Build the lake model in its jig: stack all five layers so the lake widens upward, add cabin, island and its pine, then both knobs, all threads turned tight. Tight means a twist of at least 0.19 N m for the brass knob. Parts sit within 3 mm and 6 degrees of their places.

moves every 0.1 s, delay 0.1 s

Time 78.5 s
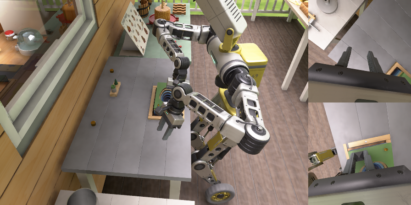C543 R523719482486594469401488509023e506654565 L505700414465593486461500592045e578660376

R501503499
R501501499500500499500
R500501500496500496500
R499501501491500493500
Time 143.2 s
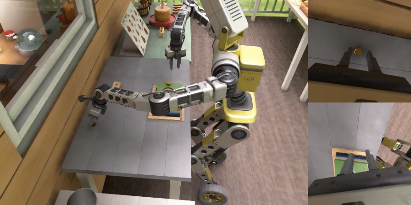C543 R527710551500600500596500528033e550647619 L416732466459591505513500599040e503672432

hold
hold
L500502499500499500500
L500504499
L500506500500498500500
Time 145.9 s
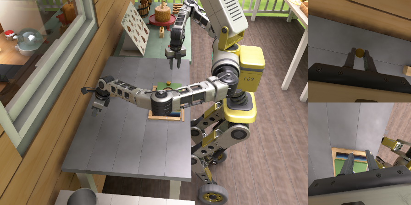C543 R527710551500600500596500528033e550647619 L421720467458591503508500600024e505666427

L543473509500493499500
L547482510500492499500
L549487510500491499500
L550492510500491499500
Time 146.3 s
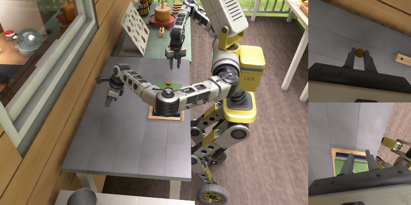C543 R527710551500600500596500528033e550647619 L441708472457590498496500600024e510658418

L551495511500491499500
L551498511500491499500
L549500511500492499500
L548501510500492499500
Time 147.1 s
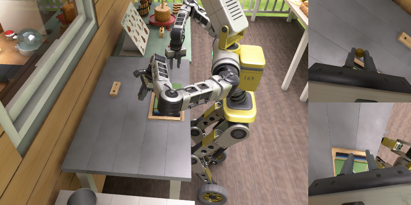C543 R527710551500600500596500528033e550647619 L481706480459590488472499596024e512654414

L538505508500494499500
L535506508500494499500
L530508507500495499500
L521511505500497499500
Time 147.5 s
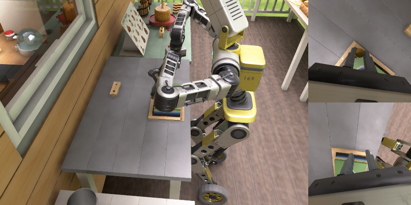C543 R527710551500600500596500528033e550647619 L497708484461591485463500593024e509654420

L512513502500498500500
L505509501e498501504
hold
hold
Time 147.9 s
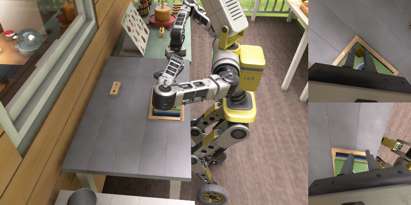C543 R527710551500600500596500528033e550647619 L501712485461591484461500592024e507656424

hold
L500507500
L500514500
L500518499
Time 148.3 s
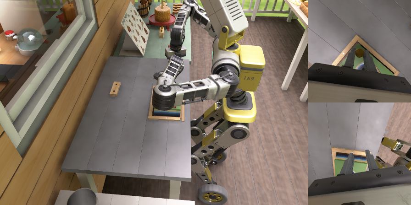C543 R527710551500600500596500528033e550647619 L501714485461591484461500592024e507656424

L500516499
L501512500
L501508500
L500506500
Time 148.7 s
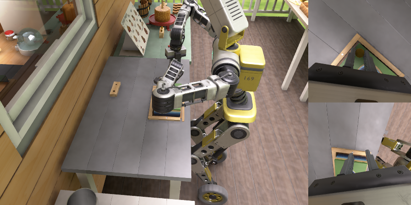C543 R527710551500600500596500528033e550647619 L501720485461591484461500592024e506660424

L500505500
L500503500
hold
hold
L500500500500500500510
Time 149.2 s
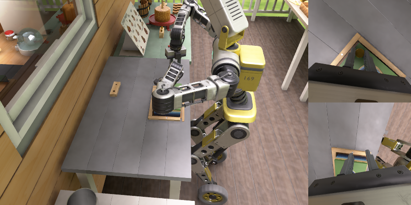C543 R527710551500600500596500528033e550647619 L501722485461591484461500592024e506661424

L500500500500500500508
hold
L500499500500500499500
L500500500501500497500
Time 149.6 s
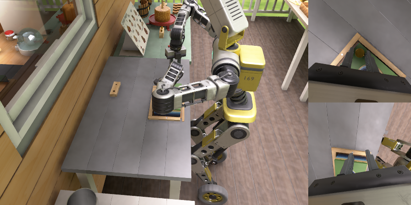C543 R527710551500600500596500528033e550647619 L501722485461591484461500592032e506661424

L500500500502500495500
L500501500504500491500
L500501500505500488500
L500501500506500486500
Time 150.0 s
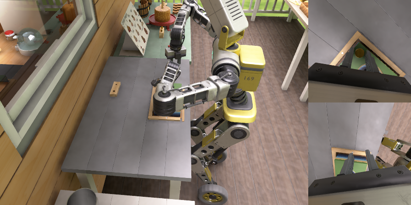C543 R527710551500600500596500528033e550647619 L501722485471595488461500592032e507662421

L501501501506500485500
L501501500506500485500
L500501500506500487500
L500500500504500490500
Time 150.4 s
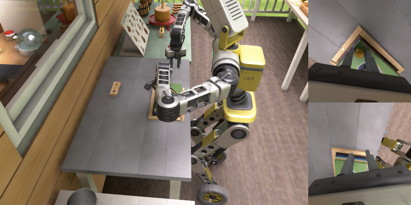C543 R527710551500600500596500528033e550647619 L502722485492600496461500592032e510663416

L501500500503500493500
L500500500
hold
hold
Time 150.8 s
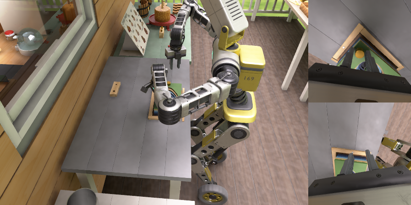C543 R527710551500600500596500528033e550647619 L502722485500600500461500592032e512664413

hold
hold
L500500500500497500500
L500500500500481500500e500495501
L500500500500463500500
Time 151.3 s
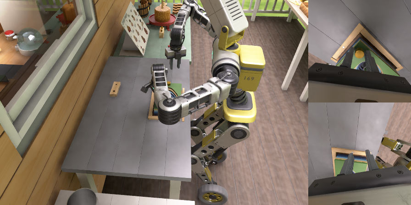C543 R527710551500600500596500528033e550647619 L502722485500600500457500590032e512664413

L500500500500454500500
L501500500500453499500
L500500500500453499500
L500500500500456500500
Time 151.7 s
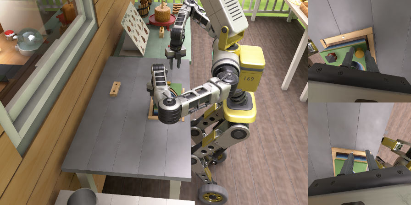C543 R527710551500600500596500528033e550647619 L502722485500600500411500545032e512664413

L500500500500472500500
L500500500500489500500
hold
hold
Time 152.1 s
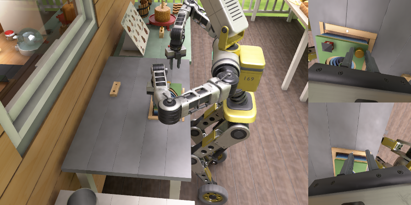C543 R527710551500600500596500528033e550647619 L502722485500600500401500512032e512664413

L501500500500501500486
hold
L500500500
hold
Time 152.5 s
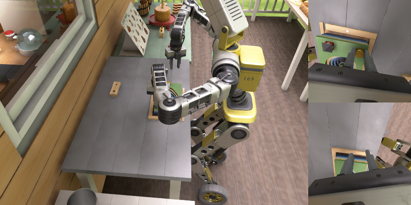C543 R527710551500600500596500528033e550647619 L502722485500600500401500513024e512664413

L500500500500503500500
L500501500500523500492
L500502500500544500500e500497500
L500502500500555500500
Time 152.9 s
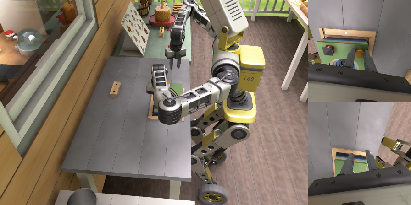C543 R527710551500600500596500528033e550647619 L502722485500600500406500534024e512664413

L500502500500557500500
L500502500500557500500
L500502500500557500500
L500502500500558500500
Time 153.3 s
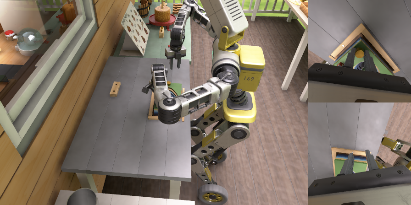C543 R527710551500600500596500528033e550647619 L502722485500600500461500592024e512664414

L500502500500558500500e500497500
L500502500500557500500
L500502500500557500500
L500502500500558500500
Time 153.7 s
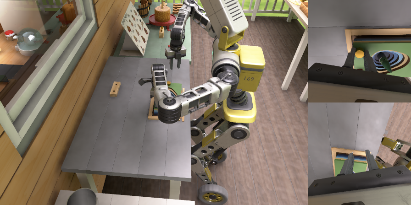C543 R527710551500600500596500528033e550647619 L502722485500600500533500594024e512663414

L500502500500558500500
L500502500500557500500
L500502500500557500500e500498500
L500502500500558500500
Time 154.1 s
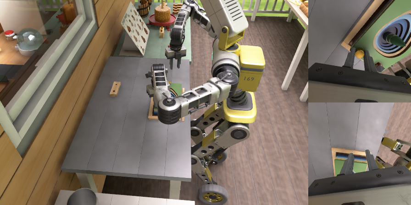C543 R527710551500600500596500528033e550647619 L502722485500600500596500529024e511664414

L500502500500558500500
L500502500500557500500
L500502500500557500500
L500502500500557500500e500498500
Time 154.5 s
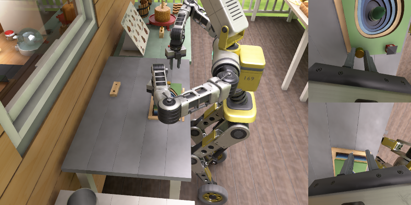C543 R527710551500600500596500528033e550647619 L502722485500600500586500448024e511664414

L500502500500557500500
L500502500500557500500
L500502500500557499500
L500502500500557499500
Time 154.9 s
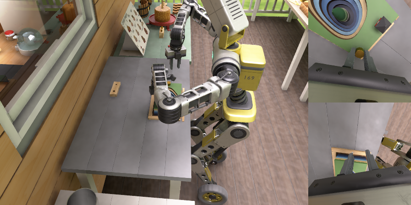C543 R527710551500600500596500528033e549646619 L502722485499600500529500404024e512663414

L500502500500557500500
L500502500500557500500e501498500
L500501500500557500500
L500501500500557500500
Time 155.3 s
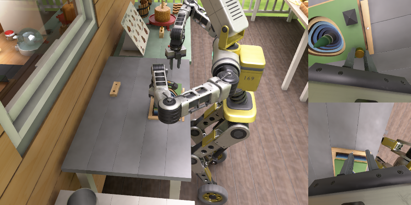C543 R527711551500600500596500528033e549647619 L502722485500600500440500420024e512664414

L500501500500553500500
L500501500500534500500
hold
L500501500500502500500
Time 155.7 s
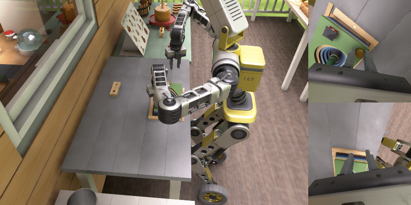C543 R527710551500600500596500528033e550647619 L502722485500600500405500469024e512664413

hold
L500501500500500500510
L500501500500500500508
hold
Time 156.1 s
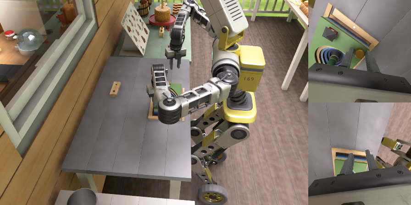C543 R527710551500600500596500528033e550647619 L502723485500600500405500470034e512664413

hold
L500500500500495500500
L500500500500475500500
L500500500500454500500e500497500
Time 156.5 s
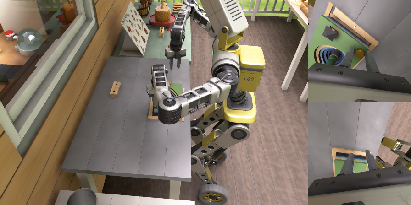C543 R527710551500600500596500528033e550647619 L502723485500600500407500464032e512664413

L500500500500443500500
L500500500500441500500
L500500500500441500500
L499500500500440500500
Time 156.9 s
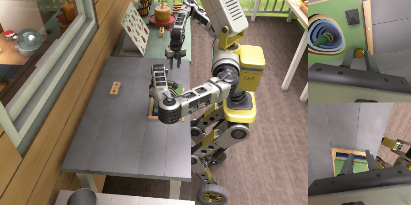C543 R527710551500600500596500528033e550647619 L502723485500600500453500412032e512664414

L500500500500440500500e500499500
L500500500500441500500
L500500500500441500500
L500500500500440500500e500499501
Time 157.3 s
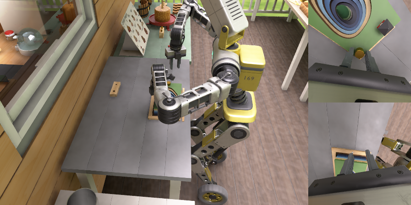C543 R527710551500600500596500528033e550646619 L502723485500600500547500412032e512664414

L500500500500440500500
L500499500500441500500
L500500500500441500500
L500500500500440500500e500499500
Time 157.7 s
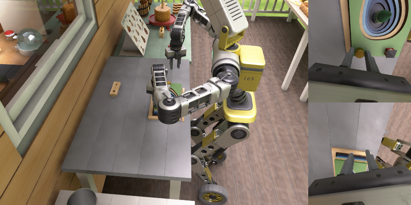C543 R527710551500600500596500528033e550647619 L502723485500600500595500469032e512664414

L500500500500440500500
L500500500500441500500
L500500500500441500500e500500501
L500500500500441500500
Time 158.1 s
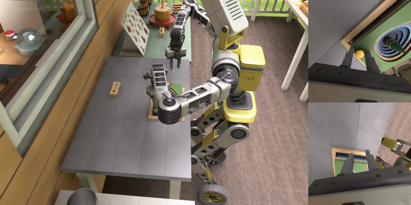C543 R527710551500600500596500528033e550647619 L502723485500600500585500553032e512664414

L500500500500441500500
L500500500499440500500e500498499
L500500500499440500500
L500500500500441500500
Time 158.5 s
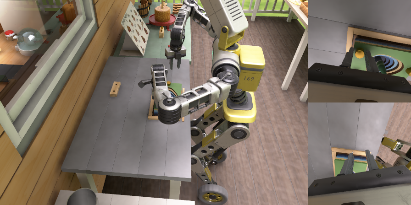C543 R527710551500600500596500528033e550647619 L502723485500600500503500600032e512664414

L500499500500441500500
L500500500500444500500
L500500500500464500500
hold
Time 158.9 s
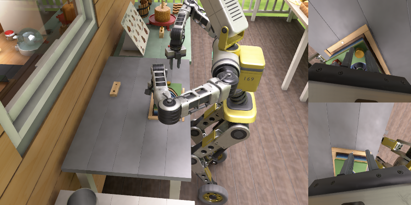C543 R527710551500600500596500528033e550647619 L502723485500600500429500571032e512664413

L500500500
hold
L500500500500500500486
hold
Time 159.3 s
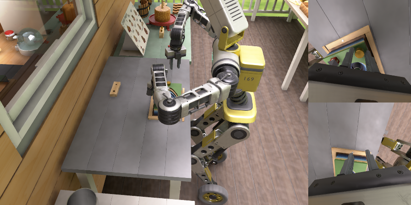C543 R527710551500600500596500528033e550647619 L502723485500600500426500567030e512665413

L500500500
hold
L500500500500504500493
L500500500500524500504e500495500
L500500500500546500500
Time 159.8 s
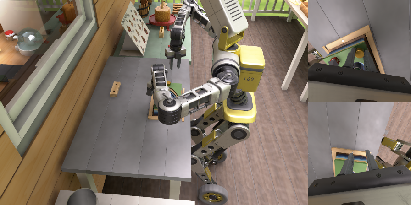C543 R527710551500600500596500528033e550647619 L502723485500600500426500568024e512665413

L500500500500557500500
L500500500500559500500
L500500500500560500500
L500500500500560500500e500497500
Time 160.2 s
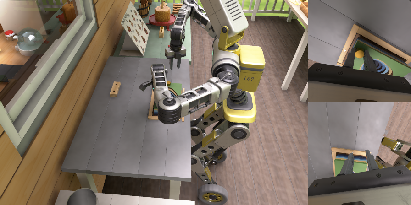C543 R527710551500600500596500528033e550647619 L502723485500600500494500600024e512664414

L500500500500560500500
L500500500500559500500
L500500500500559500500
L500500499500560500500
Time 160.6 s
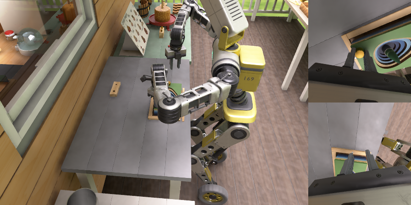C543 R527710551500600500596500528033e550647619 L502723485500600500573500569024e511664414

L500500499500560500500e501497498
L500500499500559500500
L500500499500559500500
L500500499500560500500
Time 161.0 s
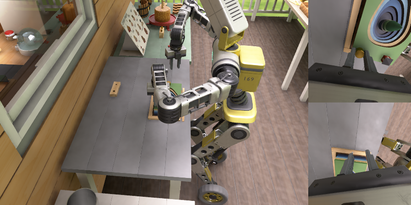C543 R527710551500600500596500528033e550647619 L502723485500600500599500488024e512663414

L500500499500560500500
L500500500500559500500e500498500
L499500500500559500500
L499500500500560500500
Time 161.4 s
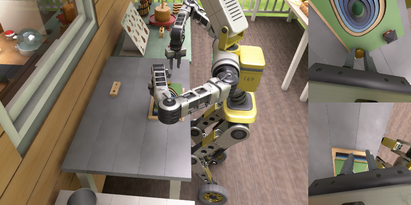C543 R527710551500600500596500528033e550647619 L502723485500600500555500416024e512664414

L499500500500560500500
L499500500500559500500e500499500
L499500500500559500500
L499500500500560500500
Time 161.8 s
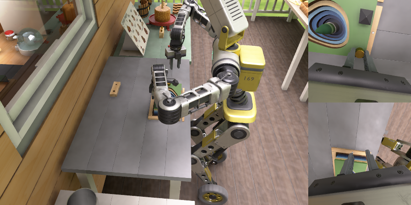C543 R527710551500600500596500528033e550647619 L502723485500600500471500404024e512664414

L500500500500560500500
L500500500500555500500e500498501
L500500500500535500500
L500500500500514500500
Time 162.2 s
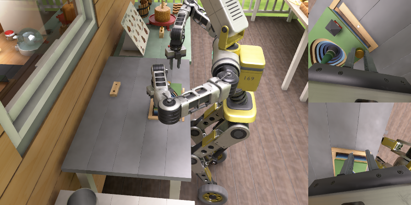C543 R527710551500600500596500528033e550647619 L502723485500600500409500458024e512664413

hold
hold
L500500500500500500510
L500500500500500500508
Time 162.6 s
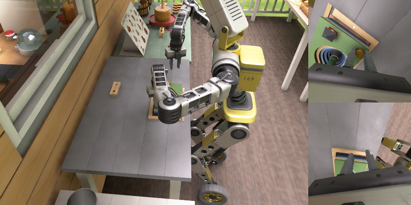C543 R527710551500600500596500528033e550647619 L502723485500600500405500470024e512664413

hold
hold
L500500500500496500500
L500500500500476500500
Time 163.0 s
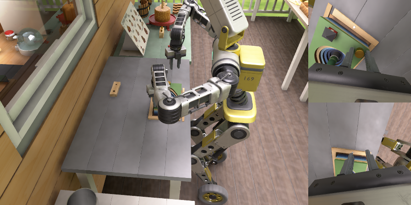C543 R527710551500600500596500528033e550647619 L502723485500600500405500470032e512664413

L500500500500454500500
L500500500500444500500
L500500500500442500500e500499500
L500500500500442500500
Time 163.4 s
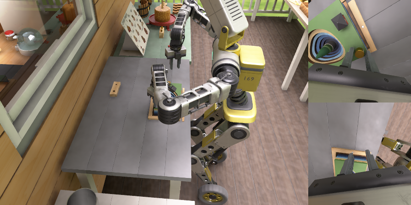C543 R527710551500600500596500528033e550647619 L502723485500600500434500425032e512664413

L500500500500441500500
L500500500500441500500e500500500
L499500500500442500500
L500500500500442500500
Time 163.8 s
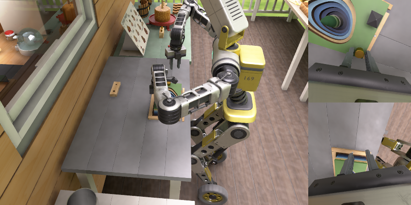C543 R527710551500600500596500528033e550647619 L502723485500600500514500401032e512664414

L500500500500442500500e500498501
L500500500500442500500
L500500500500441500500
L500500500500441500500
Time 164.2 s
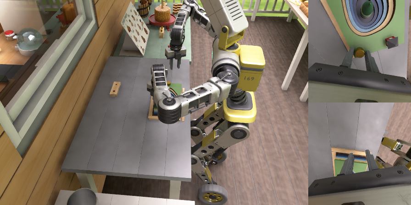C543 R527710551500600500596500528033e550647619 L502723485500600500584500445032e512664414

L500500500500442500500
L500500500500442500500e500499501
L500500500500442500500
L500500500500441501500
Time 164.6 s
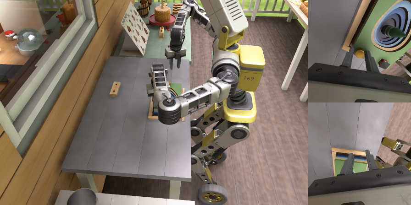C543 R527710551500600500596500528033e550647619 L502723485500600500596500528032e512664414

L500500500500441500500e500500501
L500500500500442500500
L500500500500442500500
L500500500500442500500e500498501
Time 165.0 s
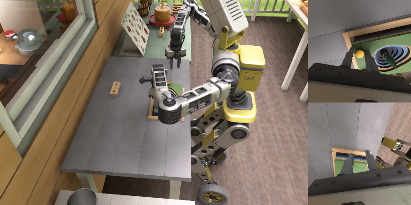C543 R527710551500600500596500528033e550647619 L502723485500600500542500591032e512664413

L500500500500445500500
L500500500500465500500
hold
L500500500500498500500
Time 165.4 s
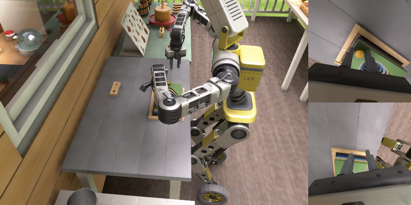C543 R527710551500600500596500528033e550647619 L502723485500600500471500596032e512664413

hold
hold
L500500500500500500486
hold
